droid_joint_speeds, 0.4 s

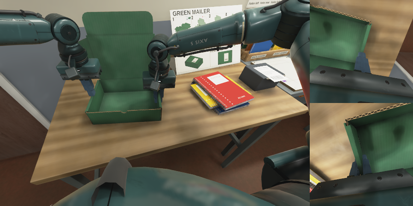R joints 110 29 -117 98 -74 71 -109, 466 -124 32, 0 0 -100, 17 98 0, 9. L joints 114 25 -116 86 112 -77 45, 508 119 86, 1 1 -100, 16 99 1, 0. Torso joints 270. Base. Head -14 46. Camera 104 -19 399, 67 -17 -72, -24 -97 0

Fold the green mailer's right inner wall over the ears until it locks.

[-0.01, 0.00, 0.00, 0.00, -0.01, -0.01, 0.00, 0.96, 0.00, 0.00, 0.00, 0.00, 0.00, 0.00, 0.00, 1.00, -0.001, 0.000, 0.000, 0.000, 0.00, 0.00]
